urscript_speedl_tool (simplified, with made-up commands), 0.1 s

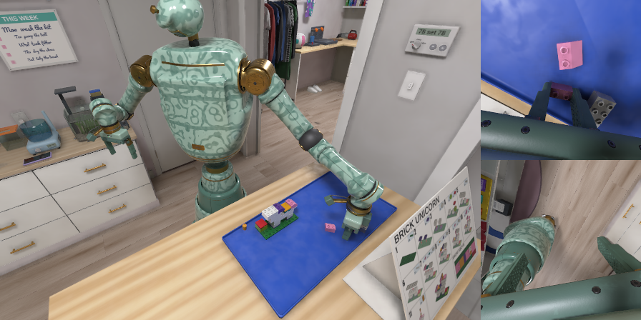R -538 538 796, 1 100 3, -95 0 32, 110. L 349 663 457, 1 100 -1, 55 0 84, 31. Base. Camera 686, -2 60 80, 100 3 0

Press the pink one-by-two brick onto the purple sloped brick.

right: speedl(in_tool([0.000, 0.000, 0.000, 0.00, 0.00, 0.00]), a=5)
right: rq_move(0)
left: speedl(in_tool([0.000, 0.000, 0.000, 0.00, 0.00, 0.00]), a=5)
left: rq_move(255)
set_base([0.000, 0.000, 0.00])
